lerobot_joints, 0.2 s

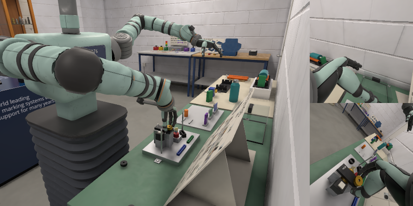R joints 91 26 -94 97 96 -38 11, 370 112 108, 1 -3 -100, 1 100 -3, 36, tips 13 15 105, 20 63 105, 6 64 105. L joints 75 130 -88 111 -45 22 -158, 408 513 340, 49 -59 -64, -77 -64 0, 81, tips 13 9 104, 18 -86 105, 4 -88 105. Torso joints 315. Base. Camera 682 -500 469, -49 80 -36, 86 52 -2
{"right_j1.pos": 91.2, "right_j2.pos": 25.6, "right_j3.pos": -94.3, "right_j4.pos": 97.3, "right_j5.pos": 96.0, "right_j6.pos": -38.2, "right_j7.pos": 11.3, "right_grip.pos": 44, "right_thumb_x.pos": 13.0, "right_thumb_y.pos": 15.2, "right_thumb_z.pos": 104.6, "right_index_x.pos": 20.2, "right_index_y.pos": 63.1, "right_index_z.pos": 105.5, "right_middle_x.pos": 5.6, "right_middle_y.pos": 63.6, "right_middle_z.pos": 105.0, "left_j1.pos": 75.5, "left_j2.pos": 130.3, "left_j3.pos": -88.0, "left_j4.pos": 111.4, "left_j5.pos": -45.2, "left_j6.pos": 21.8, "left_j7.pos": -158.1, "left_grip.pos": 100, "left_thumb_x.pos": 13.0, "left_thumb_y.pos": 8.6, "left_thumb_z.pos": 103.5, "left_index_x.pos": 17.9, "left_index_y.pos": -85.9, "left_index_z.pos": 105.3, "left_middle_x.pos": 3.6, "left_middle_y.pos": -87.7, "left_middle_z.pos": 105.2, "t1.pos": 315.3, "forward.pos": 0.0, "left.pos": 0.0, "turn_left.pos": 0.0}

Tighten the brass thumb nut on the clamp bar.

{"right_j1.pos": 83.5, "right_j2.pos": 22.0, "right_j3.pos": -83.7, "right_j4.pos": 86.1, "right_j5.pos": 122.2, "right_j6.pos": -56.9, "right_j7.pos": -28.2, "right_grip.pos": 45, "right_thumb_x.pos": 13.1, "right_thumb_y.pos": 14.9, "right_thumb_z.pos": 104.6, "right_index_x.pos": 20.3, "right_index_y.pos": 63.7, "right_index_z.pos": 105.5, "right_middle_x.pos": 5.6, "right_middle_y.pos": 64.0, "right_middle_z.pos": 105.2, "left_j1.pos": 75.5, "left_j2.pos": 130.3, "left_j3.pos": -88.1, "left_j4.pos": 111.4, "left_j5.pos": -45.1, "left_j6.pos": 21.8, "left_j7.pos": -158.2, "left_grip.pos": 100, "left_thumb_x.pos": 12.9, "left_thumb_y.pos": 8.6, "left_thumb_z.pos": 103.5, "left_index_x.pos": 17.9, "left_index_y.pos": -87.5, "left_index_z.pos": 105.4, "left_middle_x.pos": 3.7, "left_middle_y.pos": -87.3, "left_middle_z.pos": 105.1, "t1.pos": 315.1, "forward.pos": 0.2, "left.pos": -0.1, "turn_left.pos": 0.0}
